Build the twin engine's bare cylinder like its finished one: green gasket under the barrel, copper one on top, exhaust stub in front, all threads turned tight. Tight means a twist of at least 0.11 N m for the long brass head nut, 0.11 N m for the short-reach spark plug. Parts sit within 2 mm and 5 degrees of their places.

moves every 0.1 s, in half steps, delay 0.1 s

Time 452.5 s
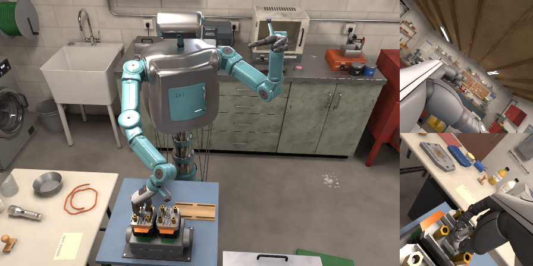C539 R441765443501600500401501485002t503535624i528558625m507544568e427700506 L555613503420495440441527576096t515512623i521394624m504394625e583694566

Rt512516497i493485495m500500501
Rt513510498i495490496
hold
Rt511507498i497493497
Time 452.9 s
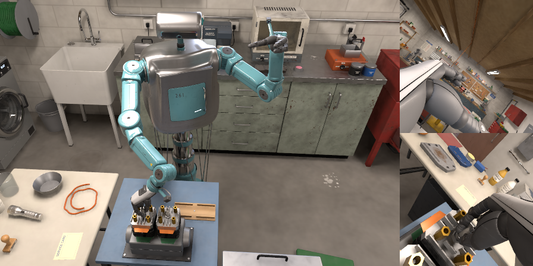C539 R441765443501600500401500485000t508540624i524552624m507545569e427700506 L555613502420495440441527576096t515512623i521394624m504394625e583694566

Rt511508497i496492496
Rt512509496
Rt512511495i496491495m500500501
Ri496490495
Rm500499501
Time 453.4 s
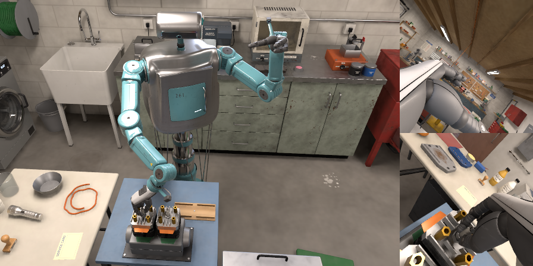C539 R442765443501600498401501485000t511539623i522555624m507545569e426700506 L555613503420495440441527576096t515512623i521394624m504394625e583694566

Rt507513495
Rt499494501i496506501
Rt496489501i496510501
Rt496488501i497510501
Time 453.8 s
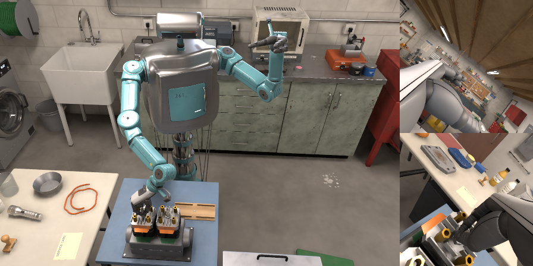C539 R441765443500600498401500485000t520538623i517557624m507544567e426700506 L554613502420495440441527577096t515512623i521394624m504394625e583694566

Rt494493500i502506500
Rt490499500i508501500
Rt486504500i511496500
Rt488506500i510494500
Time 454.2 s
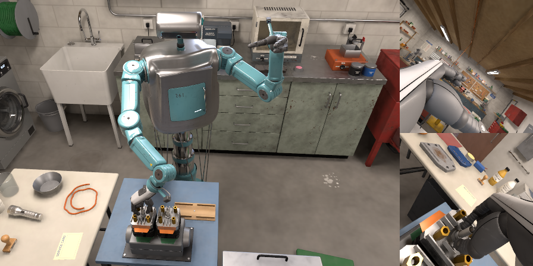C539 R441766444500600500401500485010t510529624i521565625m507544568e426701506 L554613502420495440441527577096t515512623i521394624m504394625e583694566

Rt496508500i505493500
Rt504512499i499490498
Rt511516498i494486496
Rt514512498
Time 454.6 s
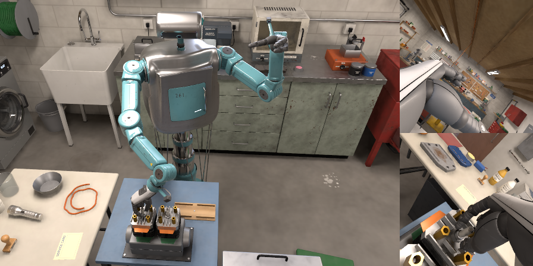C539 R441765443501600500401501485000t505538624i527555624m507544569e427700506 L555613502420495440441527576096t515512623i521394624m504394625e583694566

Ri496493497
Rt510507498
Rt511508497i496492496
Rt511509496
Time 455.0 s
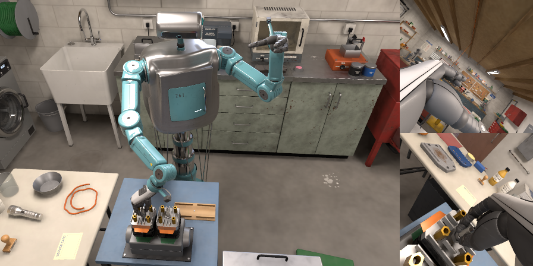C539 R441765443501600499401500485000t507540624i524553624m507544569e426700506 L555613502420495440441527576096t515512623i521394624m504394625e583694566

Rt512511495i496491495
Ri496490495
hold
Rt509514495
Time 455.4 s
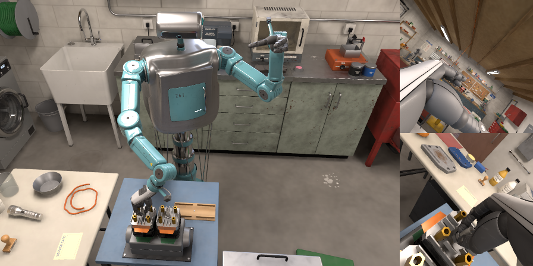C539 R441765443501600498401500485000t512537623i519556624m506544569e426700506 L554613503420495440441527576096t515512623i521394624m504394625e583694566

Rt505513495
Rt504507497i499494497
Rt502497500i497505500
Rt502492501i497510501
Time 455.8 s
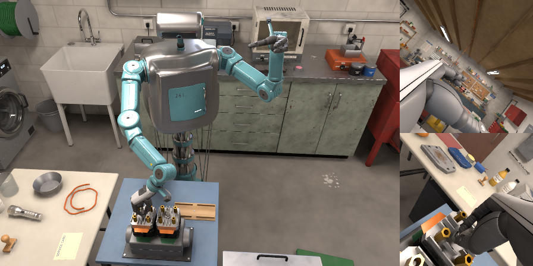C539 R441765443500600498401500485000t514536623i517556624m507544568e426700506 L554613502420495440441527577096t515512623i521394624m504394625e583694566

hold
hold
Rt499498500
Ri501500500
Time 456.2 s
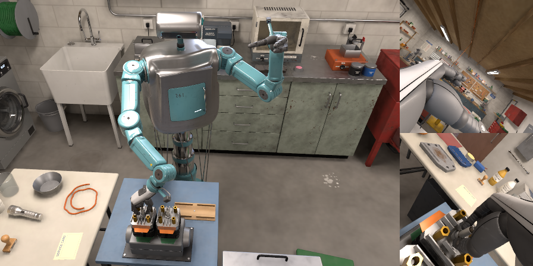C539 R441766443500600500401500485011t516529624i515566625m507544568e426701506 L554613502420495440441527577096t515512623i521394624m504394625e583694566

Rt500501500i500499500m500500501
Rt500499500i500500501m500499503
Ri499500500m499500505
Rt499498500
R500488498
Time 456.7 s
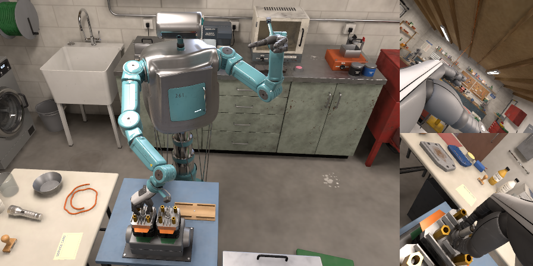C539 R441766444500600500401500485010t516530624i515566626m506543573e426701506 L554613502420495440441527576096t515512623i521394624m504394625e583694566

R500472498m500500501
R500456500
R500446502t500498500i500501500
R501438508500496500500t500493500i500507500
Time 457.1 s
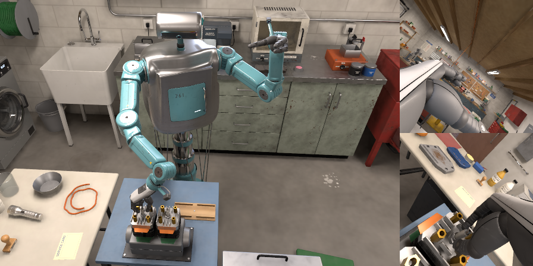C539 R441760443500600500401500485012t515528624i515566625m506543574e423697505 L554613502420495440441527577096t515512623i521394624m504394625e583694566

R505436522502488500500t500489500i500511500
R508442537502478500500e438476498
R509456551500470500500e434478500
R510470555500468500500e440476502
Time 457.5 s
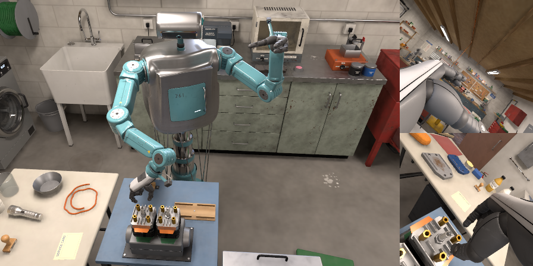C539 R442747449500600500403500474027t515518624i515576625m506543574e411692505 L554613502420495440441527577096t515512623i521394624m504394625e583694566

R511476551502470500500e452472503
R509480543502476500500e466470502
R506486532502482500500e476476502
R503492518502490500500
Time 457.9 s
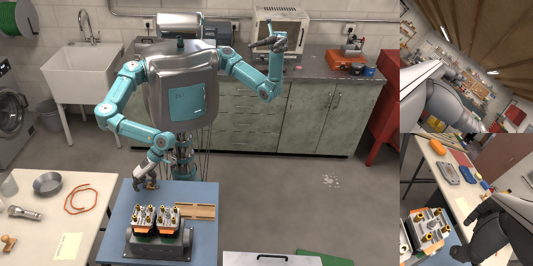C539 R444742459500600500411500455029t515517624i515577625m506543574e403687505 L554613502420495440441527577096t515512623i521394624m504394625e583694566

R501498508
hold
hold
hold
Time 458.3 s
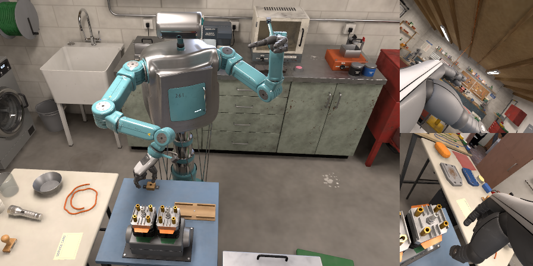C539 R444741461500600500412500453029t515517624i515577625m506543574e402686505 L554613502420495440441527577096t515512623i521394624m504394625e583694566

hold
hold
hold
hold
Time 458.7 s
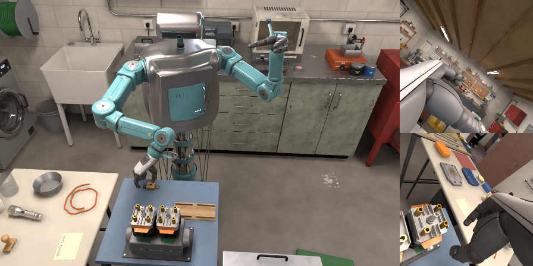C539 R444741461500600501412500453029t515517624i515577625m506543574e402687505 L554613502420495440441527577096t515512623i521394624m504394625e583694566

hold
hold
hold
hold
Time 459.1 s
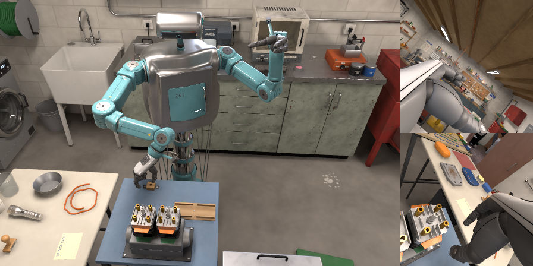C539 R444741461500600501412500453029t515517624i515577625m506543574e402687505 L554613502420495440441527577096t515512623i521394624m504394625e583694566

done
